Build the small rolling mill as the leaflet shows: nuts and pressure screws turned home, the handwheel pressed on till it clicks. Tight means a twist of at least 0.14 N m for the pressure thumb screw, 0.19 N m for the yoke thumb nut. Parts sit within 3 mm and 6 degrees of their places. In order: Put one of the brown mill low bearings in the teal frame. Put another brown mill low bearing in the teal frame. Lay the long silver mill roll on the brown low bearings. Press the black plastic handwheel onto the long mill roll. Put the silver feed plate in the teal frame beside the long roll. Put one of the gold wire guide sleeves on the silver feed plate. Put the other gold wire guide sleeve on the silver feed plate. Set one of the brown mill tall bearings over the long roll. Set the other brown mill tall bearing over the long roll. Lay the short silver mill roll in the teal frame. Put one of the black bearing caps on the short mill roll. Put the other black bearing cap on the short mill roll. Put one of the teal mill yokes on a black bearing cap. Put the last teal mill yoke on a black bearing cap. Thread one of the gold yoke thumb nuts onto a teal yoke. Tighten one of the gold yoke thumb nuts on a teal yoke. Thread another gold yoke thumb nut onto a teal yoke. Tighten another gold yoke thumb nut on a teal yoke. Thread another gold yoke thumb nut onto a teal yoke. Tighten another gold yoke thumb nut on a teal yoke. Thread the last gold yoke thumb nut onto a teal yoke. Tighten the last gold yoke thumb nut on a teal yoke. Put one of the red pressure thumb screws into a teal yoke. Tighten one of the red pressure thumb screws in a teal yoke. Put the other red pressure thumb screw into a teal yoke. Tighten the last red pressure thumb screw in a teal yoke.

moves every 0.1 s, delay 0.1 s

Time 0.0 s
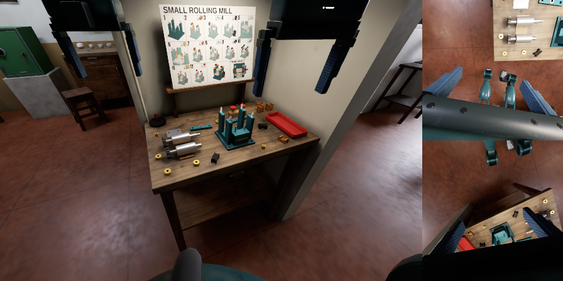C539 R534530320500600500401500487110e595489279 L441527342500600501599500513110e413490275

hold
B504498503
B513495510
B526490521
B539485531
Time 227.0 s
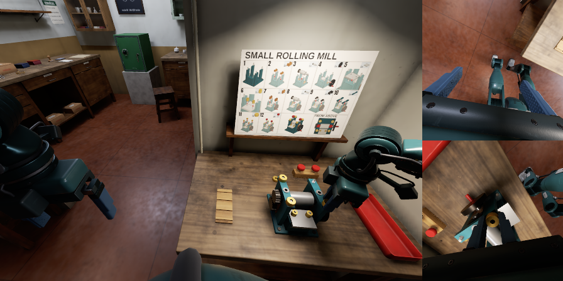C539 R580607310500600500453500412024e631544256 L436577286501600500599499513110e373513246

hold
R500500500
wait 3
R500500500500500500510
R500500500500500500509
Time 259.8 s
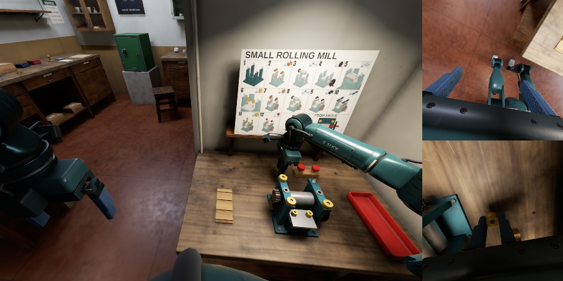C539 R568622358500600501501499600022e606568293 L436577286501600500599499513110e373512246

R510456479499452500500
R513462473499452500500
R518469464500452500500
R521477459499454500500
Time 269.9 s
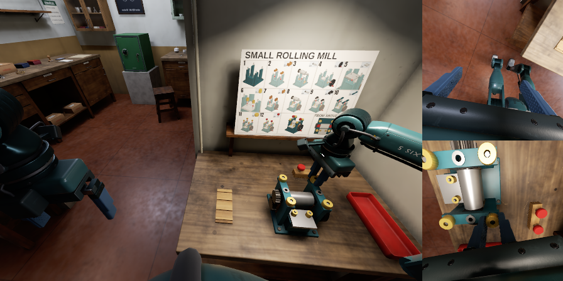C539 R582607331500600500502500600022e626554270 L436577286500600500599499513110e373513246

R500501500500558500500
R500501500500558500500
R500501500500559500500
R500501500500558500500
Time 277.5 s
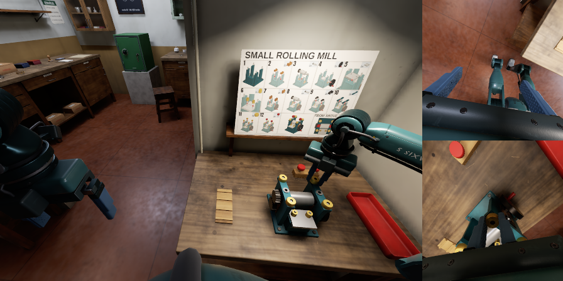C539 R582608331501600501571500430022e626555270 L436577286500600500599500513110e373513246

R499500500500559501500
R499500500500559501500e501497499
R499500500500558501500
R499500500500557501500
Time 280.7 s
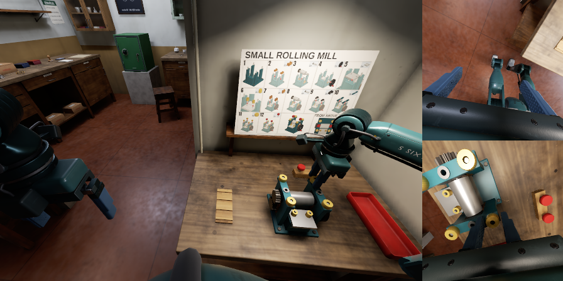C539 R582607331499600500509500600032e626554270 L436577286500600500599499513110e373512246

R500500500501443499500
R500500500500441499500
R500500500500442499500
R500500500500443500500
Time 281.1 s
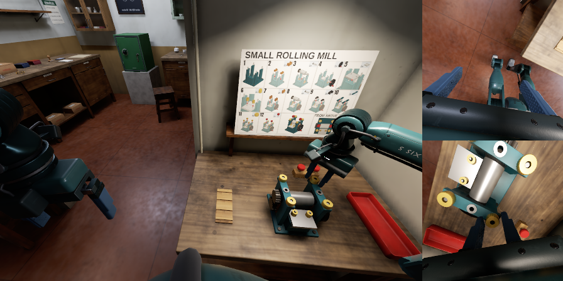C539 R582607331500600501431499573032e626554270 L436577286501600500599499513110e373512246

R500500500500442500500
R500500500500441500500
R500500500501450500468
R500500500501472500500
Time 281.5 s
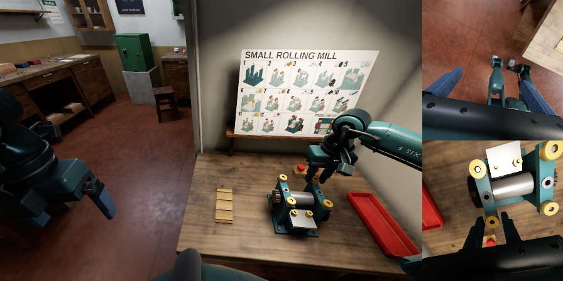C539 R582607331499600500400499498032e626554270 L436577286500600500599499513110e373512246

hold
hold
R499500500500509500500
R499500500499531500500
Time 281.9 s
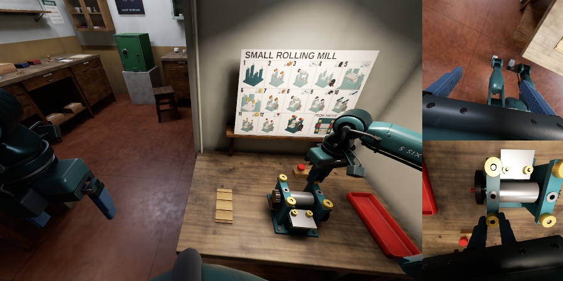C539 R582607331499600501401500484023e626554270 L436577286500600500599500513110e373512246

R499500500499549500500e500498501
R499500500499557500500
R499500500499558501500
R499500500499559501500
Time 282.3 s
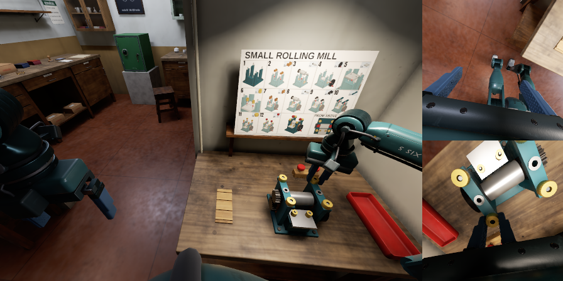C539 R582608331500600501414500551023e626553270 L436577286500600500599500513110e373513246

R499500500500559501500
R499500500500559501500
R499500500500558501500
R499500500500558501500
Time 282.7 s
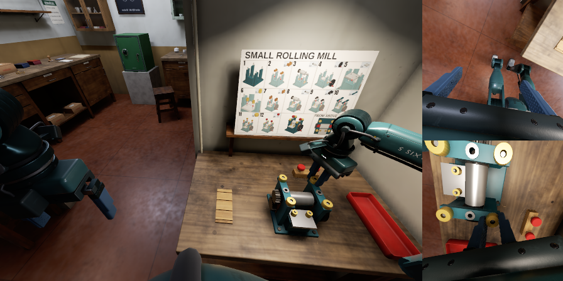C539 R582608331500600501482499598022e626554270 L436577286500600500599500513110e373513246

R499500500500558501500
R499500500500559501500
R499500501500558501500
R499500501500558501500
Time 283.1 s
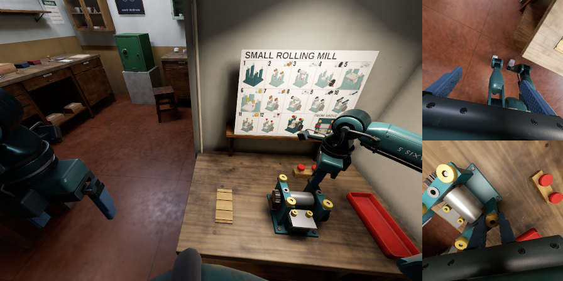C539 R582608331500600501561499579022e626555270 L436577286500600500599500513110e373513246

R499500501500559501500
R499500501500559501500e502497498
R499500501500558501500
R499500501500559501500
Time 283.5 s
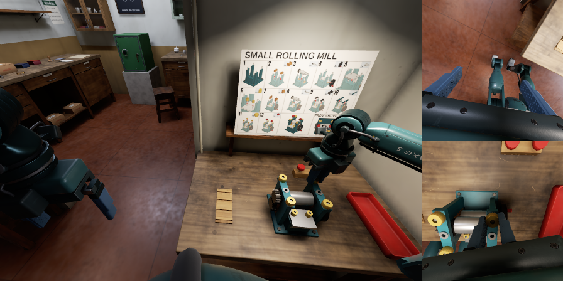C539 R582608331501600500600499507022e626555270 L436577286500600500599500513110e373512246

R499500501500559501500
R499500501500559501500
R499500501500559501500
R499500501500559501500
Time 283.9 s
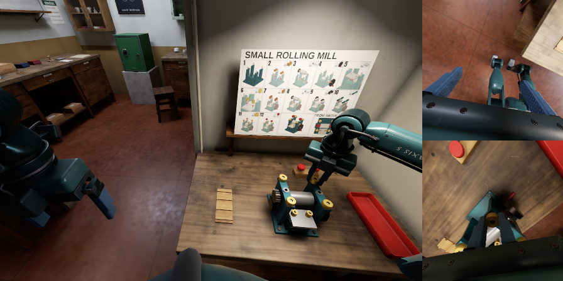C539 R582608331501600500571500430022e626555271 L436577286500600500599500513110e373512246

R499500501501559501500
R499500501501559501500
R499500500500557501500
R499500500500558501500
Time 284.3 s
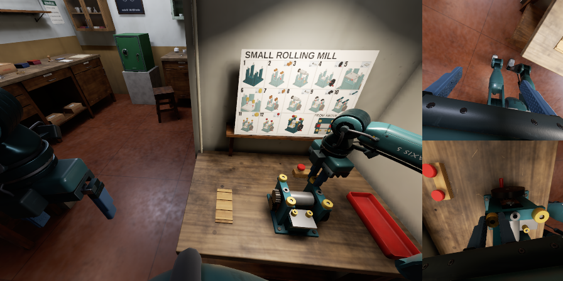C539 R582608331500600500494500400022e626555270 L436577286500600500599500513110e373512246

R499500500500549501500
R499500500500528501500
hold
hold
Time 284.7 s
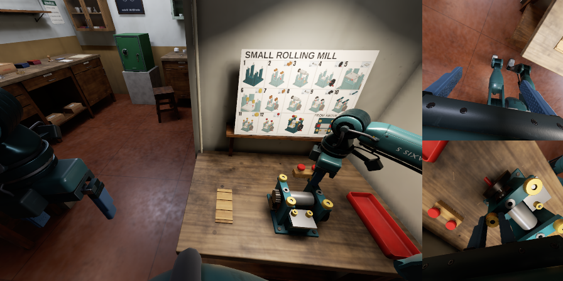C539 R582608331500600500442500419022e625556270 L436577286500600500599500513110e373512246

R499500500501500501510
hold
hold
hold
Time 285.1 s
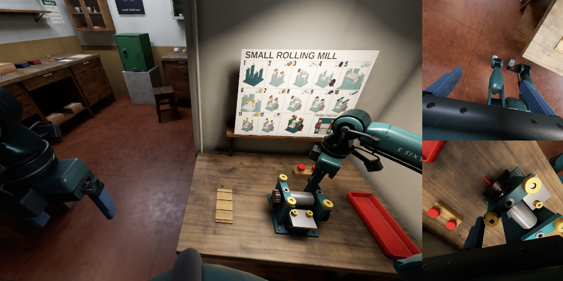C539 R581608331500600501442501419032e626556270 L436577286501600500599499513110e373512246

R501500500500498500500
R501500500500481500500
R500500500500458500500
R500500501500444500500e501496500
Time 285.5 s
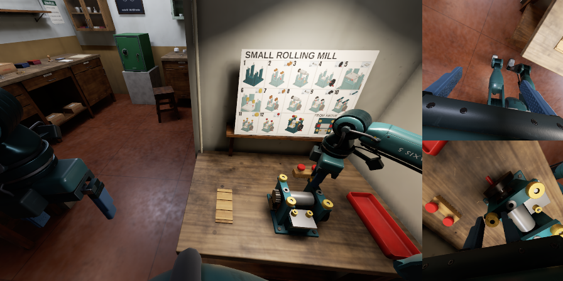C539 R582608331499600501458500409032e626556270 L436577286501600500599499513110e373512246

R500500501500441499500
R500499500501441499500
R499500499501441500500
R500500500501441500500
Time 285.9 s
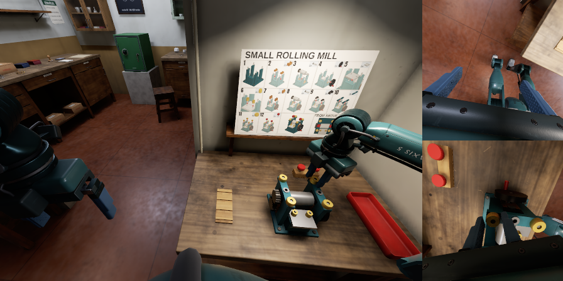C539 R582608331500600501540501408032e626555270 L436577286501600500599499513110e373512246

R500500500500441500500
R500500500500441499500
R500500500501441500500
R500500500501441500500
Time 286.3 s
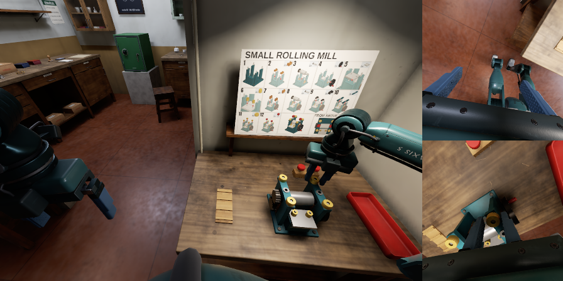C539 R582608331500600500596500471032e626555270 L436577286500600500599499513110e373512246

R501500500501442500500
R500500500500442500500
R500500500500441499500
R500500500501441500500
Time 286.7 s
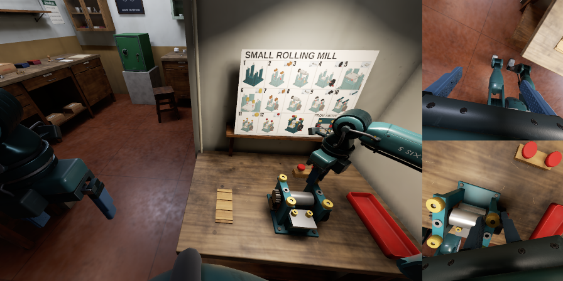C539 R582608331499600500585500553032e626555270 L436577286500600500599499513110e373512246

R500500500501441500500
R500500500500441500500
R500500500500442499500e501496500
R500500500501440500500
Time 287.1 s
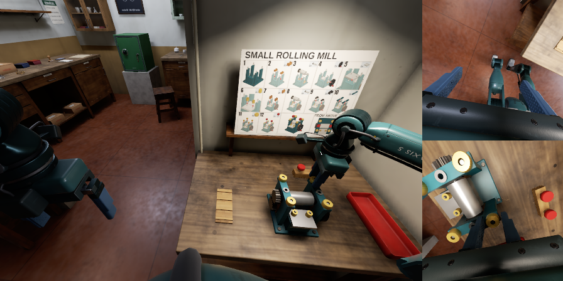C539 R582608331499600500517500599032e626555270 L436577286500600500599499513110e373512246

R500499500501440500500
R500500500500441500500
R500500500500443499468
R500500500500460500500
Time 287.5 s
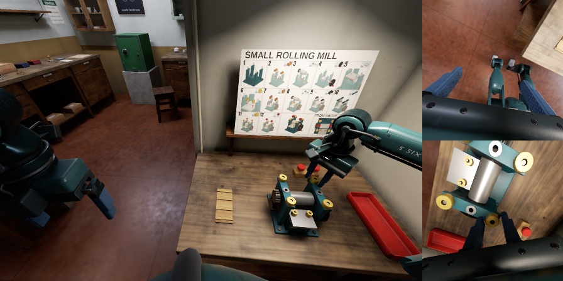C539 R582608331499600501436499577032e626553270 L436577286500600500599499513110e373513246

R500500500500483500500
hold
R500500501500502500500
R500500501500519500500
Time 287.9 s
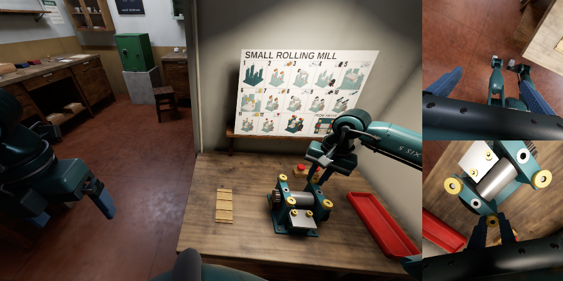C539 R582608331499600500419499558023e626554270 L436577286500600500599499513110e373512246

R500500501500541500500
R500500501500554500500
R500500501500558500500
R500500501500558500500
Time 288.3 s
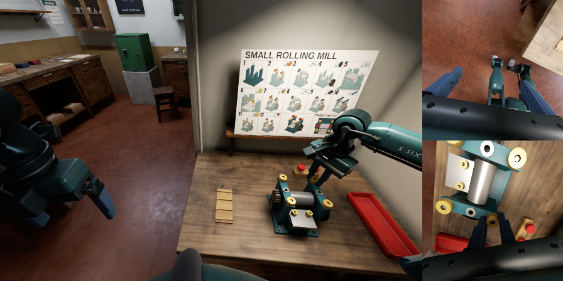C539 R582608331500600501464499593022e626554270 L436577286500600500599499513110e373513246

R500500501499557501500
R500500501499557501500
R500500500500557500500
R500500500500557500500
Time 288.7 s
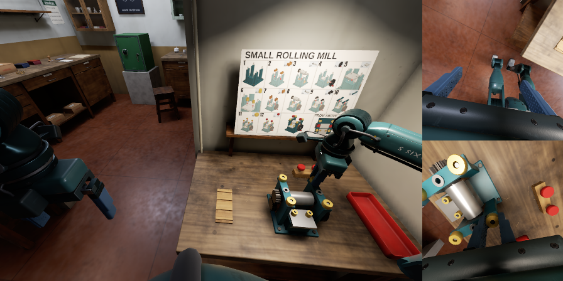C539 R582608331499600501544500590022e626554270 L436577286500600500599499513110e373513246

R500500500499557500500
R500500500499557500500e500498501
R499500500499557501500
R499500500499556501500
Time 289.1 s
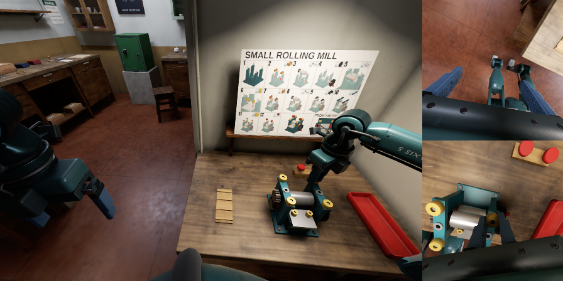C539 R582608331500600501596500528022e626554270 L436577286500600500599499513110e373513246

R499500500499557501500
R499500500500557501500
R499500500500556501500
R499500500500543501500
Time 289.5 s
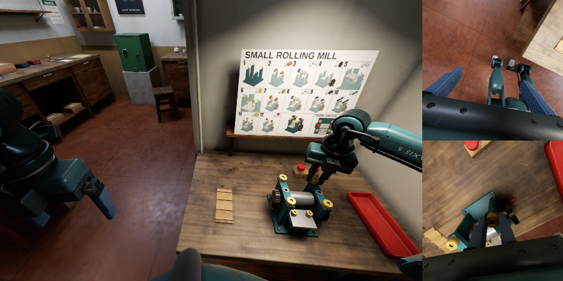C539 R582608331500600501586500449022e626555270 L436577286500600500599500513110e373512246

R499500500500527501500
R499500500500516501500
R499500500500513501500
R499500500500513501500
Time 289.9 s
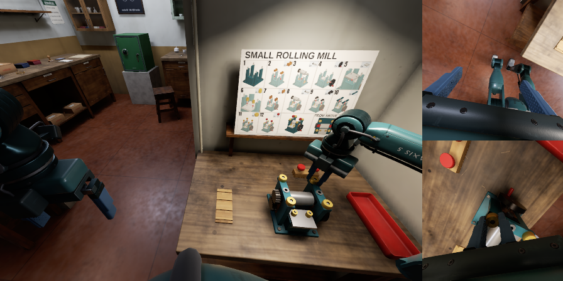C539 R582608331500600501560500420022e626555270 L436577286500600500599500513110e373512246

R499500500500514501500
R499500500500514501500
R499500500500513501500
R499500500500514501500
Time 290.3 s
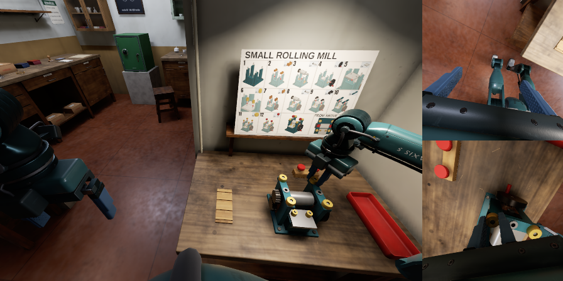C539 R582608331500600501544501410022e626555270 L436577286500600500599500513110e373512246

R499500500500514501500
R499500500500514501500
R499500500500514501500
R499500500500511501500
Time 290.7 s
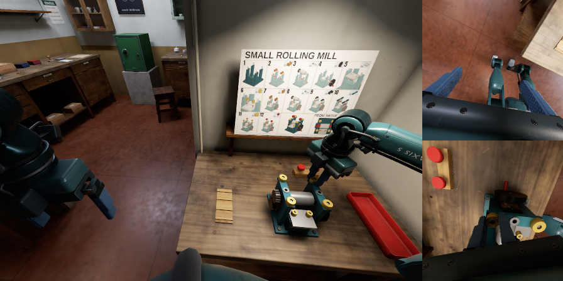C539 R582608331500600501525501403022e626555270 L436577286500600500599500513110e373512246

R499500500500508501500
R499500500500506501500
R500500500500499500500
hold
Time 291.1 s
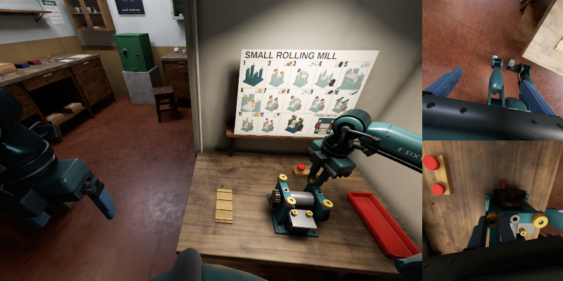C539 R582608331500600501516501401023e626555270 L436577286500600500599500513110e373512246

hold
hold
hold
R500500500500499500510
hold
